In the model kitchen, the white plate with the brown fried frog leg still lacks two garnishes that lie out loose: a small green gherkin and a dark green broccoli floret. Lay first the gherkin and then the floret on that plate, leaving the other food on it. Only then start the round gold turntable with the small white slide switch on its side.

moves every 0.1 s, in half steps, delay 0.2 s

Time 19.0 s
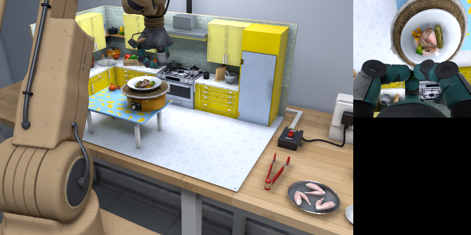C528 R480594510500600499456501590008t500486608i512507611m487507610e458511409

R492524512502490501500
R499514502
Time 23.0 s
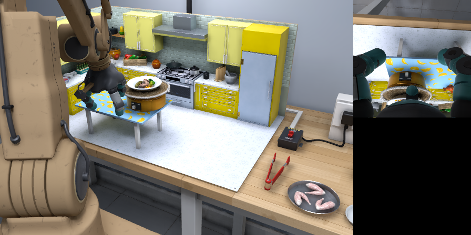C528 R448610473509598520444489582087t500446620i546527620m454527620e446496379

R500530500501500498500t500488500i511507500m489507500
R502516501t500488499i511506499m489506499
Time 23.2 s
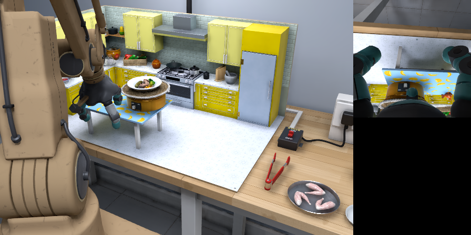C528 R446616469511597522443488581101t500439620i552530620m448530620e445497382

Rt500488499i511506499m489506499
Rt500492500
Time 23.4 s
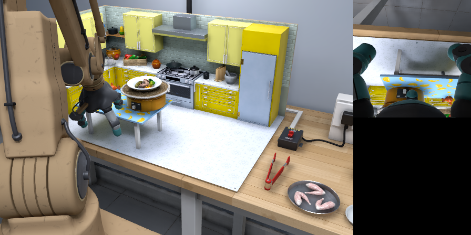C528 R446620469511597523443487581116t500432620i559534620m441534620e445498385

R500498500
Rt500499500
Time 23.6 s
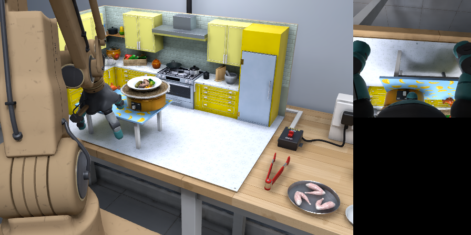C528 R446621469511597523443487581131t500424620i565538620m435538620e445498386

hold
R503506505
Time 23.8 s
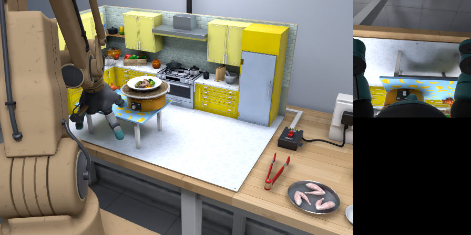C528 R446621469511597523443487581133t500420620i569540619m430540619e445498386

R508518515
R513524522
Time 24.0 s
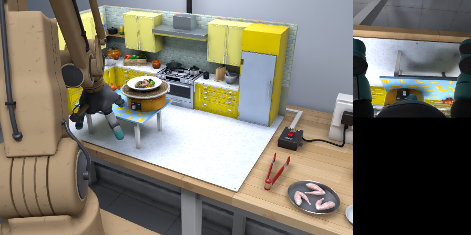C528 R446621469511597523443487581133t500420620i570540619m430540619e445498386

R515522523
R514516517
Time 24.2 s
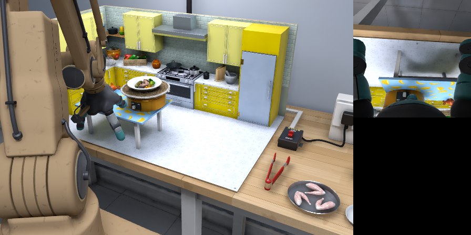C528 R447622471511597523443487581133t500420620i570540619m430540619e445499388

R513508509
R513502500
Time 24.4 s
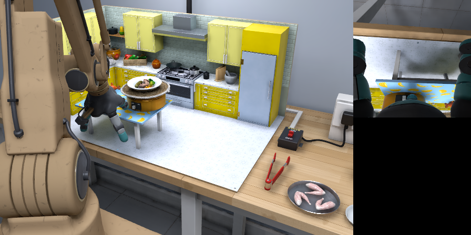C528 R448625473511597523443487581133t500420619i570540619m430540619e445501392

R514498496
R512498495
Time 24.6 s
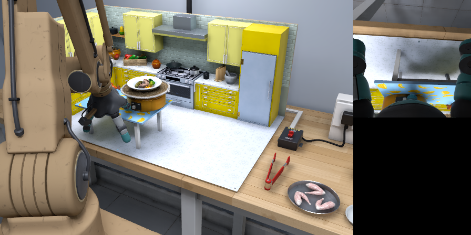C528 R450626474511597523443487581133t500420619i570540619m430540619e446501394

R512500495
R510500495
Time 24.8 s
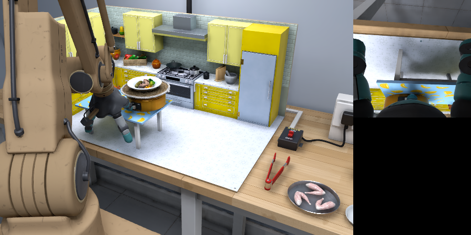C528 R451626474511597523443487581133t500420619i570540619m431540619e446501394

hold
hold
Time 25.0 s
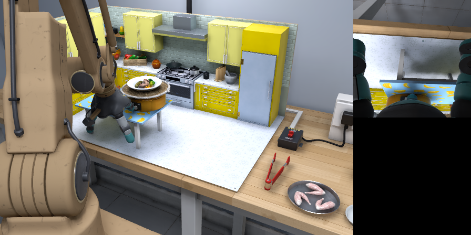C528 R453626474511597523443487581133t500420619i570540619m431540619e447501394

hold
hold
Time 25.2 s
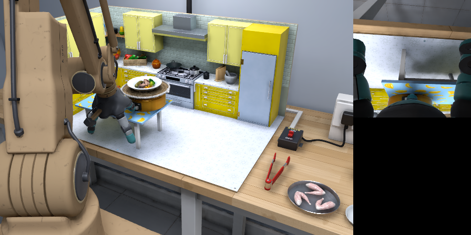C528 R453626473511597523443487581133t500420619i570540619m431540619e447501393

hold
R491494489
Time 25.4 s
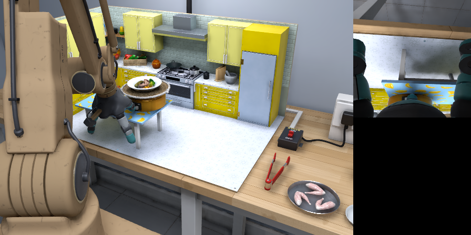C528 R453626473511597523443487581133t500420619i570540619m431540619e447501393

R480486477
R470470467
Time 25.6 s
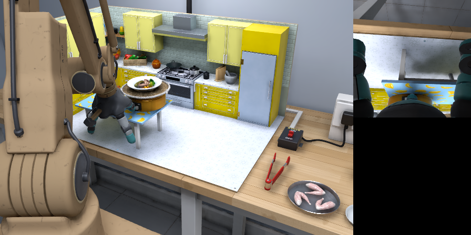C528 R453626473511597523443487581133t500420619i570540619m431540619e447501393

R467456459
R467450456
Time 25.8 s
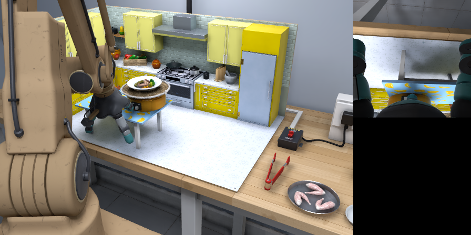C528 R451625471511597523443488581133t500420619i570540619m431540619e446500391

R468450457
R473456464
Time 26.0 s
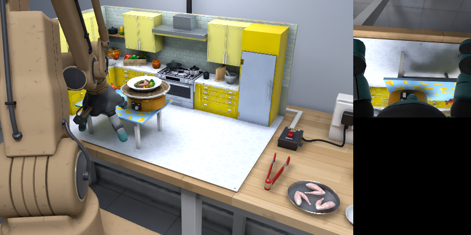C528 R447620467512597523443488581133t500420619i570540619m431540619e445497384

R478464471
R484476479
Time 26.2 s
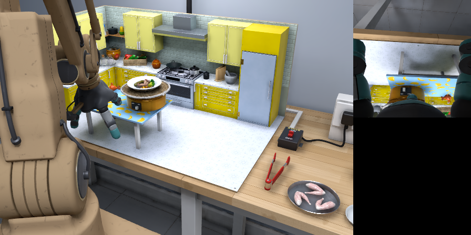C528 R444615462512597523443488581133t500420619i570540619m431540619e445495375

R490484487
R494492495
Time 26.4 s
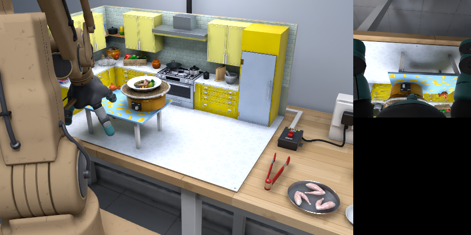C528 R441611459512597523443488581133t500420619i570540619m431540619e445493369

hold
hold
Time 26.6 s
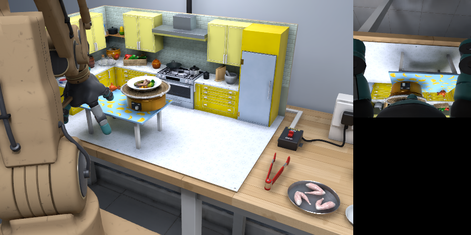C528 R440609457512597523443488581133t500420619i570540619m431540619e445493365

hold
hold
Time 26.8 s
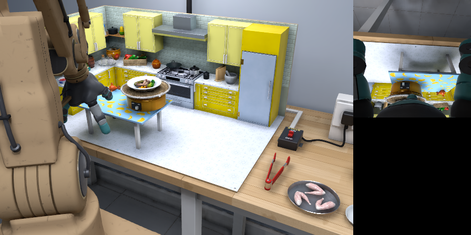C528 R440609457512597523443488581133t500420619i570540619m431540619e445493365

hold
hold
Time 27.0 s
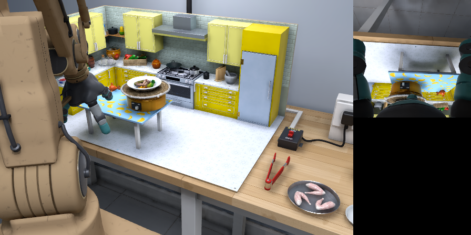C528 R440609457511597523443487581133t500420619i570540619m431540619e445493365

hold
hold
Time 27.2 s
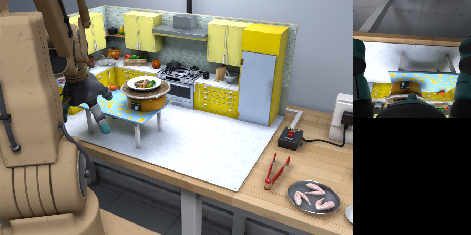C528 R440609457511597523443487581133t500420619i570540619m431540619e445493365

hold
hold
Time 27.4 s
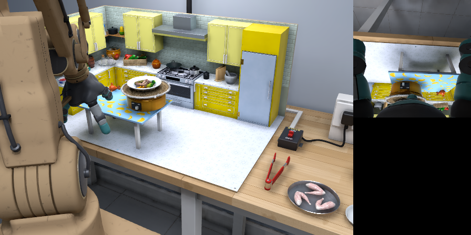C528 R440609457511597523443487581133t500420619i570540619m431540619e445493365

hold
hold
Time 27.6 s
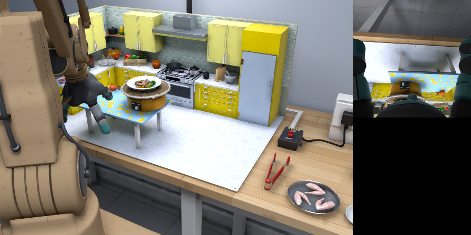C528 R440609457511597523443487581133t500420619i570540619m431540619e445493365

hold
hold
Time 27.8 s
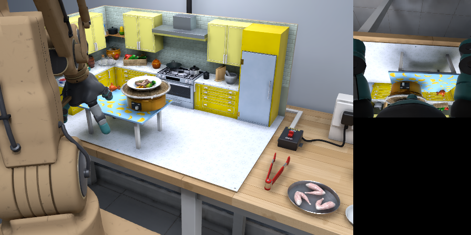C528 R440609457511597523443487581133t500420619i570540619m431540619e445493365

hold
hold
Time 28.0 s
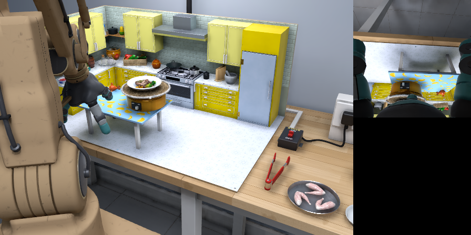C528 R440609457511597523443487581133t500420619i570540619m431540619e445493365

hold
hold
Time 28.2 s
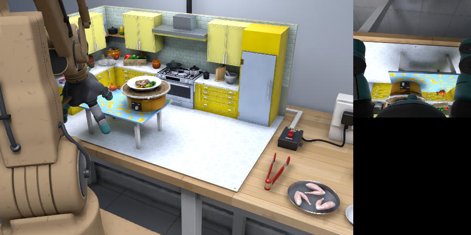C528 R440609457511597523443487581133t500420619i570540619m431540619e445493365

hold
hold
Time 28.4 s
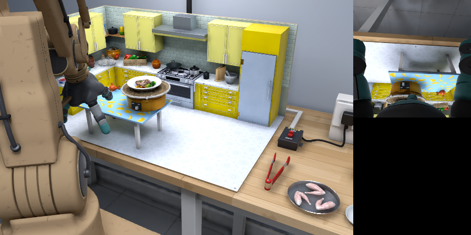C528 R440609457511597523443487581133t500420619i570540619m431540619e445493365

hold
hold
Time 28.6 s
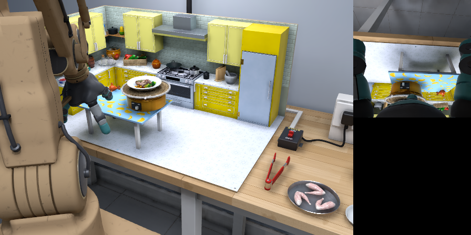C528 R440609457511597523443487581133t500420619i570540619m431540619e445493365

hold
hold
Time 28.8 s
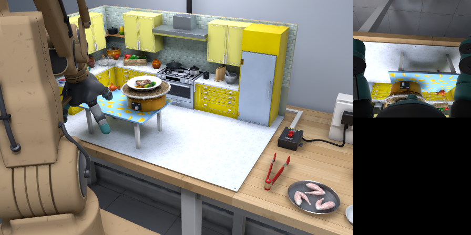C528 R440609457511597523443487581133t500420619i570540619m431540619e445493365

hold
hold
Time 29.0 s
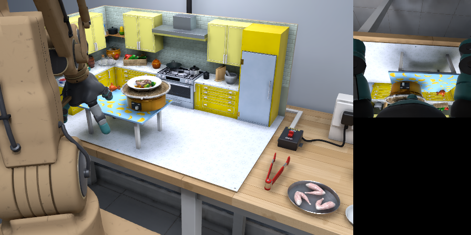C528 R440609457511597523443487581133t500420619i570540619m431540619e445493365

done
